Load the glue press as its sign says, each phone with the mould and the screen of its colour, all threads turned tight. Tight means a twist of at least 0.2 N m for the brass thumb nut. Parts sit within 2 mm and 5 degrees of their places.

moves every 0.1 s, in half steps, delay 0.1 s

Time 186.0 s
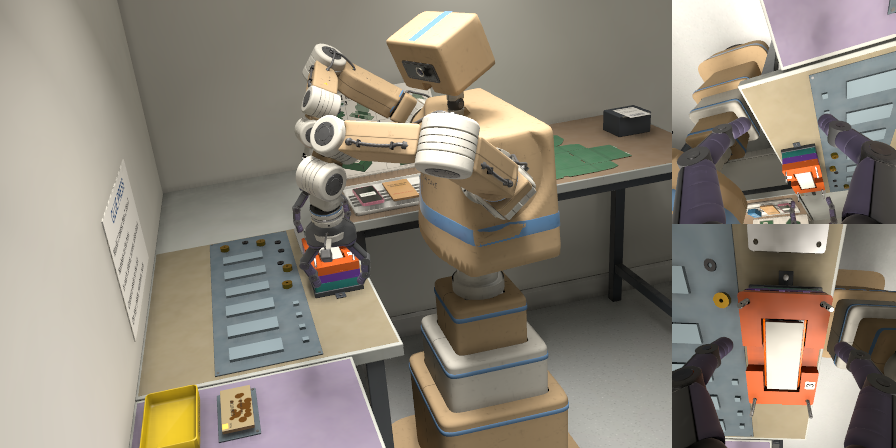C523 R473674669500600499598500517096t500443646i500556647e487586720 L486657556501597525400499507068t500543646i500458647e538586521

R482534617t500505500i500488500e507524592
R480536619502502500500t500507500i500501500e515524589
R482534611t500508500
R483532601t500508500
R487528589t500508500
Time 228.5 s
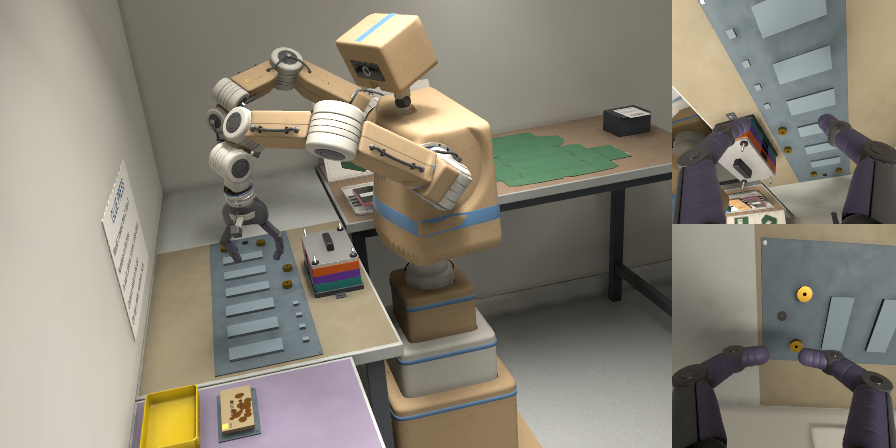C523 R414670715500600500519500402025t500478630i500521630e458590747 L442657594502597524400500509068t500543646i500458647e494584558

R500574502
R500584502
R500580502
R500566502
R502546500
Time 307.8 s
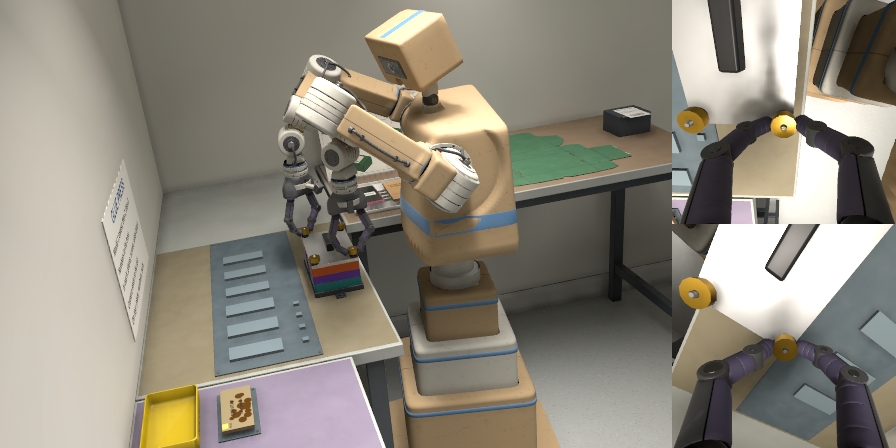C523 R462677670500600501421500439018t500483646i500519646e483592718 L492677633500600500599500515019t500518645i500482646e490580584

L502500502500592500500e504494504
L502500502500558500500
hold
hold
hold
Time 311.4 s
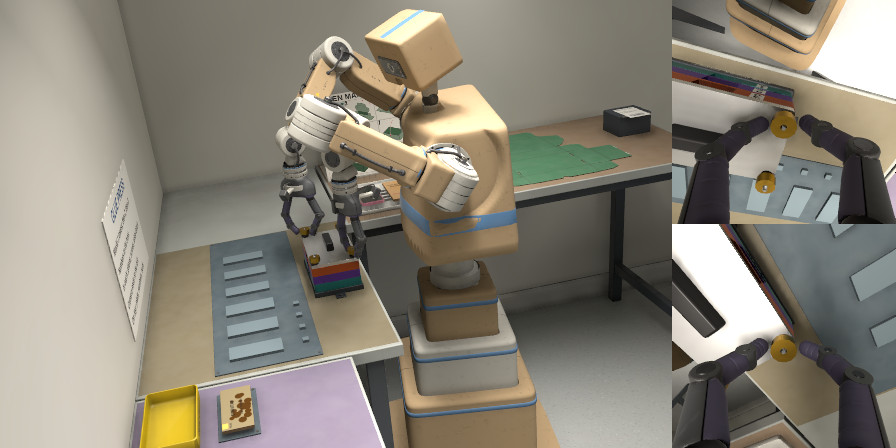C523 R461678670500600500404500526030t500476646i500523646e493580712 L491678632500600500560500420029t500523645i500477646e485587583

L502498502500478500500
hold
R502498502
Rt500505500i500496501 Lt500496500i500504500
L502498500
R502498502500502500500t500502500i500498500 L502498500500502500500i500504500
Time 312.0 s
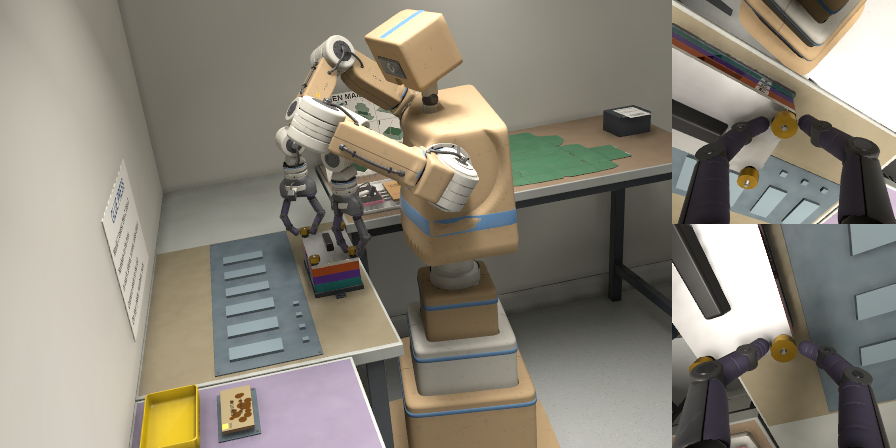C523 R461678670500600500401500517025t500479646i500521647e493579711 L491678632500600500567500426025t500521646i500479646e485587583

R502498502500508500500t500505498i500492497 L502498500500508500500i500503499
R502498502500520500500t500502500i500498500 L502498500500518500500t500492497i500512495
R502496502500556500500t500502500i500499500 L502498500500554500500t500486495i500521491
R502496502500594500500t500504499i500494499 L502498502500592500500t500486494i500521491e504494500
R502498500500614500500t500507497i500490496 L502496502500610500500t500486495i500522492
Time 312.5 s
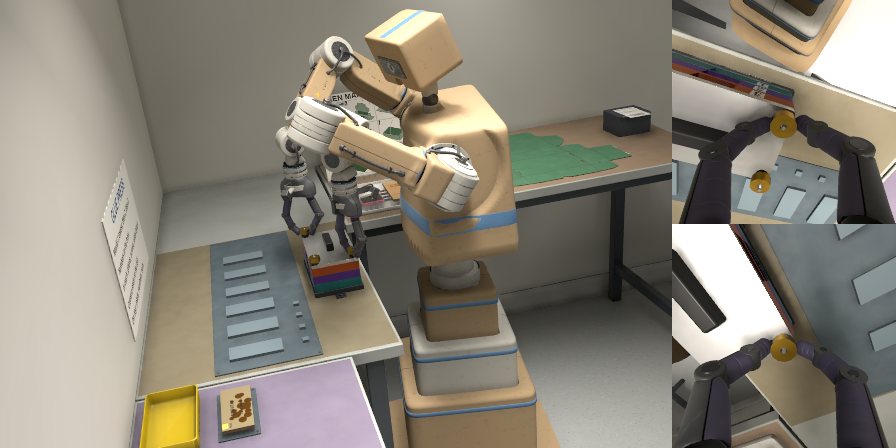C523 R462678670500600500416500554022t500480646i500519647e492581713 L491678632500600500535500406020t500518645i500482645e485587583

R502498500500618502500t500505498i500493498 L502496502500614500500i500521492
R502498502500620502500i500495498 L504496500500616502500t500487495i500520492
R502498502500618500500t500504499i500496499 L504496500500616502500t500488496i500519493e506492500
R502498500500618500500 L504498500500614500500t500489496i500517493
R502498502500618500500 L502498500498614500500t500490496i500516494
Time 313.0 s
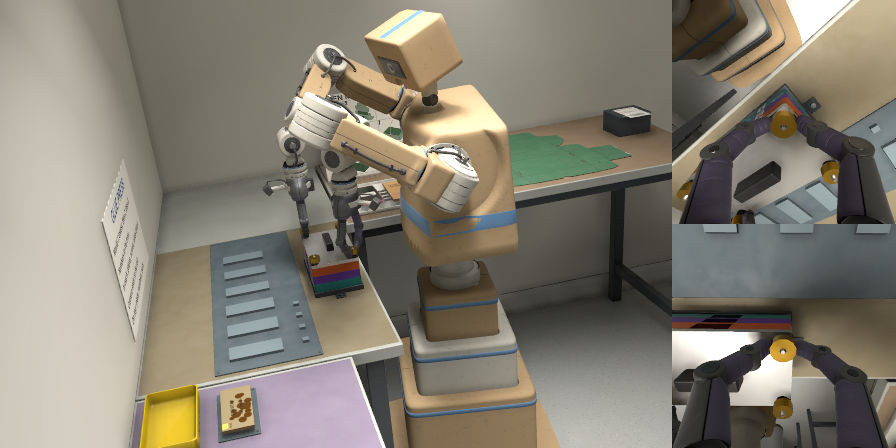C523 R462678670500600500507500600021t500480646i500518646e487586716 L491678633500600501437501423020t500519645i500482646e486585583

R500498502500620500500 L502498500498616500500t500491497i500515495
R500498502500620500500t500504499i500496499 L502496498500616500500i500514495e506492500
R500498502502622500500i500497499 L502496498500618500500
R502498502502620500500t500503499e492514500 L502498498500616502500t500492497i500513495
R502498502500620500500i500498499e498504498 L502498498500616502500
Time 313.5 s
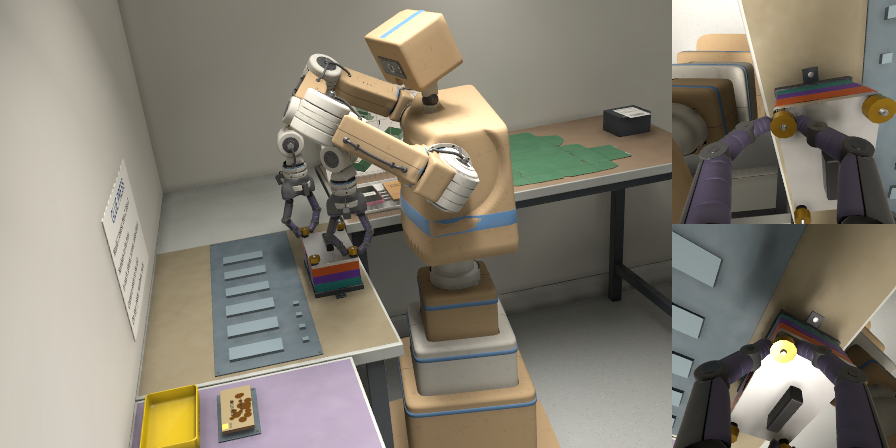C523 R461678670500600500586500551021t500481646i500518647e483591718 L492678633501600501400501506020t500519645i500482646e487584583

R502498502500620500500e500500498 L502498498500616502500i500512496
R502498502500618500500i500497499 L500498498498616502500t500493497
R504498500500620500500t500503499i500494499e500502496 L500498498498616502500
R502498500500620500500t500505499i500492498 L500498500500616500500
R502498500500618500500e502498496 L500496498500616500500t500491497i500513495e504494500
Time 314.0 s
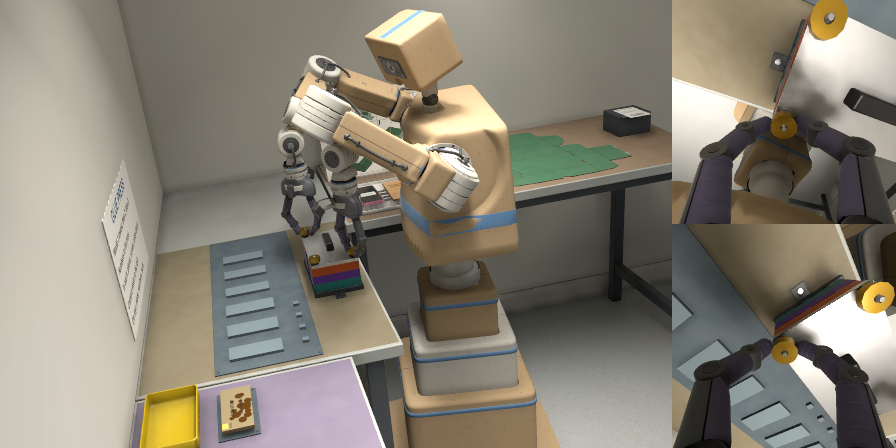C523 R462678670500600500585500447022t500481646i500519647e483592718 L492678633500600500456500590020t500519645i500482646e488583584

R500498500500618500500i500493498e502496496 L500498500500614502500
R502498500500618500500t500503499i500494498e502498496 L500498500500614502500t500490497i500515495
R502498500500618500500t500502499i500495498e500502498 L500496500500614500500
R500498502500618500500i500496499e498504498 L500496500500614500500
R500498502500620500500t500502499e500502498 L500498502500616500500
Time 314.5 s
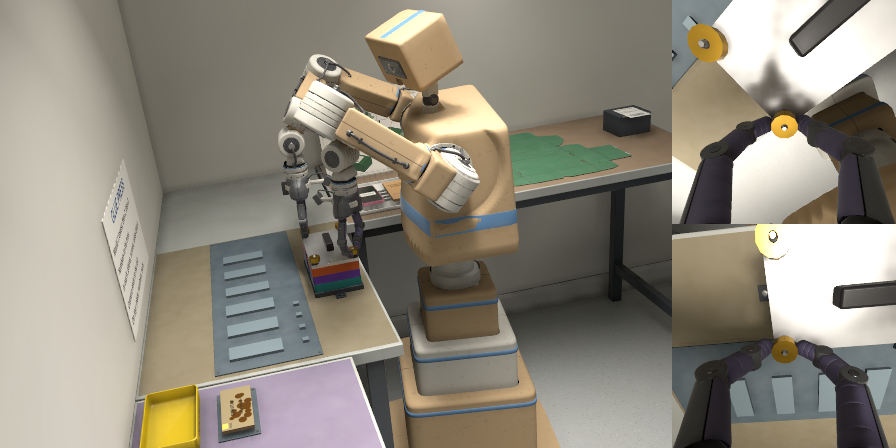C523 R462678670500600500493500400022t500481646i500519647e483592718 L492678632500600500556500583020t500519646i500482646e489581584

R500498502500616500500 L500498502500614500500t500491497i500512496
R500498502500610500500t500503499e498504498 L500498502500614500500t500492497i500510496
R500498502500596500500i500494498 L502498502500614500500i500509497
R502498502500558502500t500504499e500500500 L502498502500608500500t500493498
R504498502500522502500 L502498502502592500500
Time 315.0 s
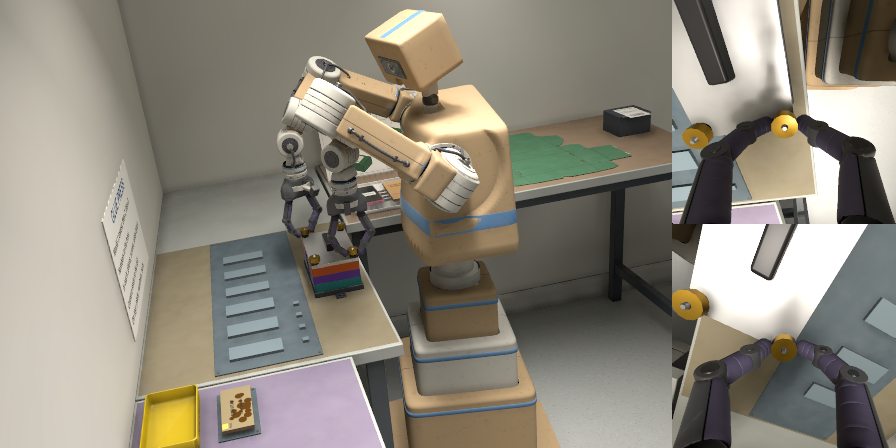C523 R461678670500600500414500449021t500481646i500518646e483593718 L491678632500600499599500487020t500520646i500482646e490580585

L502496502502558500500t500492498i500510497
Lt500492497
hold
Lt500493498i500509497
Rt500502499i500496499 Lt500495498i500506498
R502498502500498500500t500501500i500499500 L502498502500498502500t500498499i500502499
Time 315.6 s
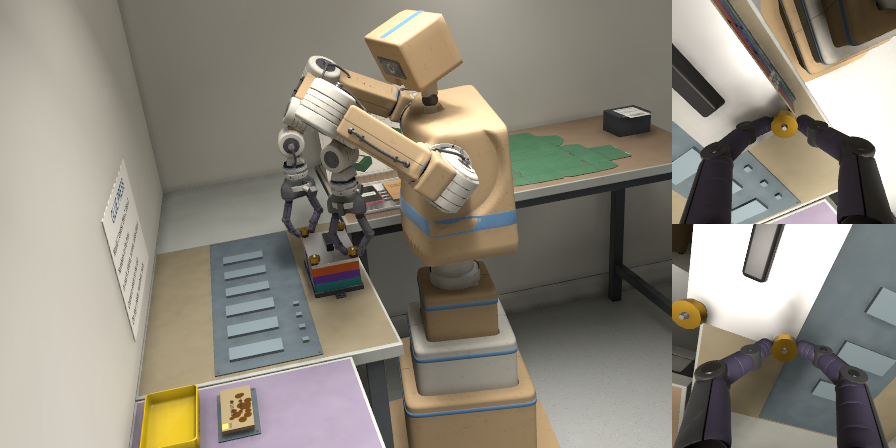C523 R462678670500600501413500451021t500481646i500519646e483592718 L491678632500600500592500462021t500520646i500482646e490580584

R502498502500494500500t500499500i500501500 L502498502500494502500t500501500i500499500e502496504
R502498500500482500500t500497500i500503500 L502498502500482500500t500503500i500497500e502496504
R502498500500464500500t500496500i500504500 L502498500500464500500t500503500i500497500
R502498502500430500500 L502498500500428500500
R502498502500400500500t500498500 L502498500500396500500i500497500
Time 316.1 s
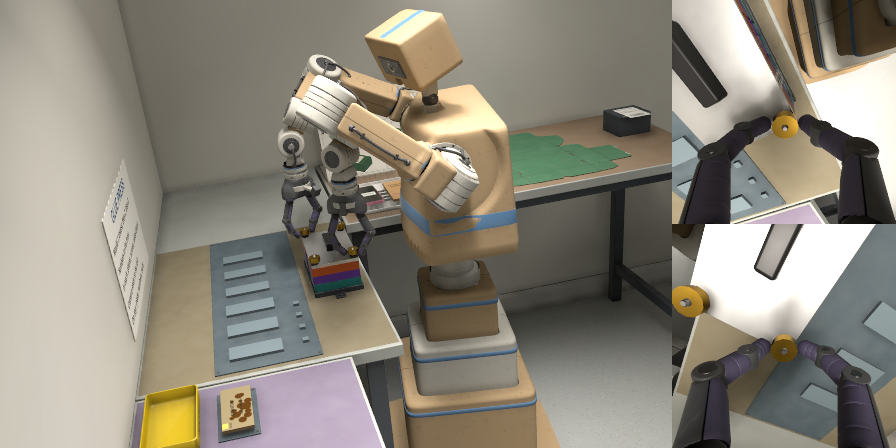C523 R461678670500600501424500435028t500478646i500522647e483592718 L491678632499600500598501481027t500523646i500479646e491579585

R502496500500384500500t500499500e514480493 L502498500500380498500
R502496500500384500500 L504498502500380500500
R504498502500384500500 L504496502500378500500e498504500
R504498502500382500500 L502498500500376500500
R502498502500380500500e517478487 L502498500500376500500
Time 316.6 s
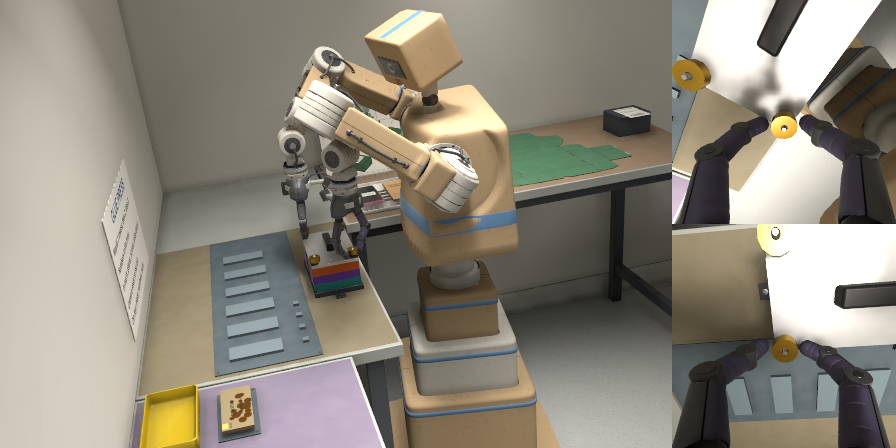C523 R462678670499600500528500404030t500476646i500523647e487586716 L491678632500600500555500584030t500524646i500477646e489581584

R502498500500380500500 L502498500500376500500
R502496500500382500500 L502496500500376500500
R502498500500386500500 L502498502500378500500e496506498
R502498502500384500500 L502498502500378500500
R504498502500382500500e506496494 L502498502500378500500
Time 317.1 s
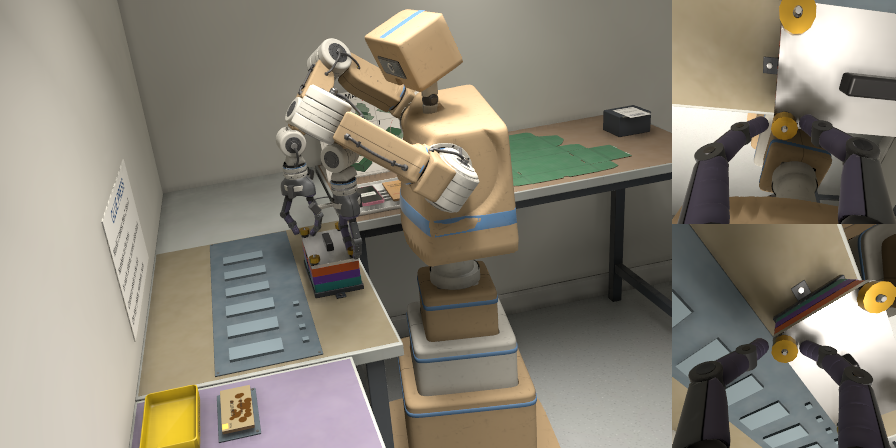C523 R462678670500600500598500478030t500476646i500523647e492581713 L491678632500600500449500586030t500524646i500477646e488583584

R502496502500382500500e500502498 L502498500500378500500
R502498500500382500500e496506500 L502498500500376500500
R502498502500380500500e496504500 L502498500500374500500
R502498502500382500500 L504498502500378500500
R502496502500382500500e500500498 L504498502500376498500e496504500
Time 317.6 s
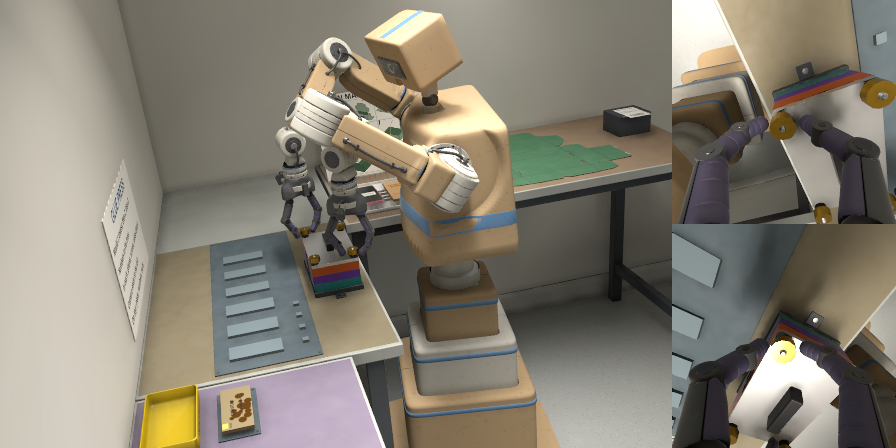C523 R461678670500600500566500575030t500476646i500523647e492581713 L491678632500600500400500492030t500524646i500477646e487585583

R502496500500382500500e498504498 L502498500500376498500
R502498500500382500500e498504500 L500496500500376500500
R502498500500382500500e498504500 L502498500500378500500
R502498502500382500500e498502500 L504498502500378500500
R502498502500380500500e500500500 L502498502500376500500
